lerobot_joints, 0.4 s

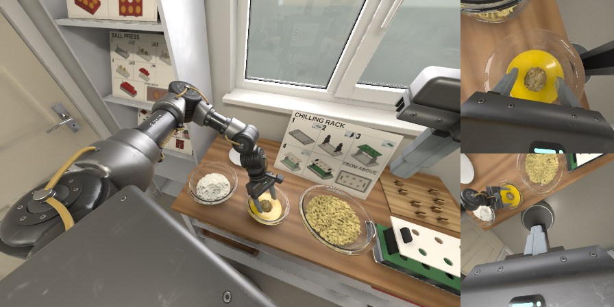R joints 161 10 -122 113 -44 58 -163, 377 -83 470, 0 0 -100, 0 -100 0, 0. L joints 88 31 -114 110 -40 5 -119, 439 88 63, -13 -48 -87, -96 26 0, 75. Torso joints 727. Base. Head 34 46. Camera 117 46 645, 58 39 -72, 57 -83 0
{"right_j1.pos": 160.8, "right_j2.pos": 10.3, "right_j3.pos": -122.0, "right_j4.pos": 112.6, "right_j5.pos": -43.5, "right_j6.pos": 57.9, "right_j7.pos": -162.7, "right_grip.pos": 0, "left_j1.pos": 88.1, "left_j2.pos": 30.6, "left_j3.pos": -114.5, "left_j4.pos": 109.7, "left_j5.pos": -40.1, "left_j6.pos": 4.7, "left_j7.pos": -119.0, "left_grip.pos": 68, "t1.pos": 727.2, "forward.pos": 0.0, "left.pos": 0.0, "turn_left.pos": 0.0, "pan.pos": 34.4, "tilt.pos": 45.7}

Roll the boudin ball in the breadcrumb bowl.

{"right_j1.pos": 160.8, "right_j2.pos": 10.3, "right_j3.pos": -122.0, "right_j4.pos": 112.5, "right_j5.pos": -43.5, "right_j6.pos": 57.9, "right_j7.pos": -162.8, "right_grip.pos": 0, "left_j1.pos": 87.3, "left_j2.pos": 30.6, "left_j3.pos": -114.7, "left_j4.pos": 107.9, "left_j5.pos": -39.3, "left_j6.pos": 7.0, "left_j7.pos": -122.5, "left_grip.pos": 65, "t1.pos": 727.2, "forward.pos": 0.0, "left.pos": 0.0, "turn_left.pos": 0.0, "pan.pos": 34.3, "tilt.pos": 45.6}
